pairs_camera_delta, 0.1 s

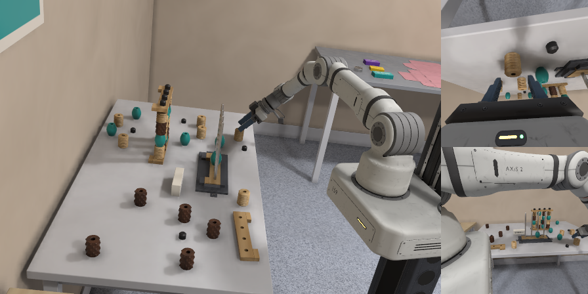R 89 -92 2049, -75 57 33, -5 46 -89, 57. Base. Camera 916, 12 -88 -46

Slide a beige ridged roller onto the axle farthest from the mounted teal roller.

position x=-4 y=+18 z=+11 rotation rx=+0.1 ry=+0.0 rz=+0.1
